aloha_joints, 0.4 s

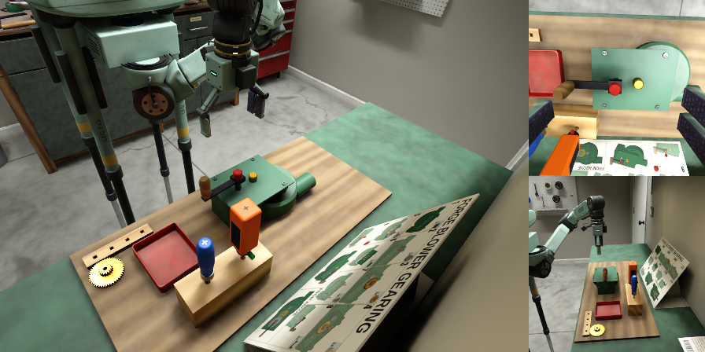R joints -68 117 55 109 50 110 121, 574 12 276, 0 0 -100, -3 100 0, 120. Torso joints 616. Camera 994 -318 623, -51 54 -68, 67 74 8
[-1.178, 2.051, 0.957, 1.894, 0.879, 1.914, 2.119, 1.00, 0.616]

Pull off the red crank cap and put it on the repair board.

[-1.209, 2.102, 0.999, 1.890, 0.856, 1.859, 1.898, 1.00, 0.616]
